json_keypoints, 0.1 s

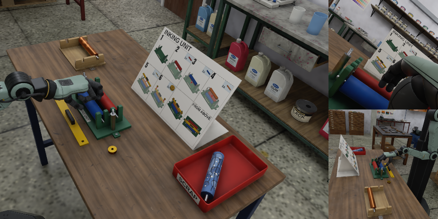R 403 -320 68, 31 -33 -89, 61 -65 45, 53, tips 20 21 148, 30 93 150, 7 95 150, -14 48 77. Camera -377 -648 776, 75 4 -66, 16 -98 12
{"arm": {"points": [366.2, -280.4, 175.3, 381.1, -295.9, 51.7, 425.7, -343.9, 84.9], "thumb": [19.6, 21.5, 148.3], "index": [30.5, 92.7, 150.0], "middle": [7.4, 95.3, 149.6], "ring": [-13.5, 48.1, 77.0]}}

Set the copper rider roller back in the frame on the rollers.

{"arm": {"points": [380.2, -277.9, 214.6, 396.5, -294.9, 92.0, 438.3, -339.8, 123.1], "thumb": [19.5, 22.0, 148.4], "index": [30.5, 90.5, 150.0], "middle": [8.0, 90.5, 149.6], "ring": [-13.5, 48.2, 78.6]}}
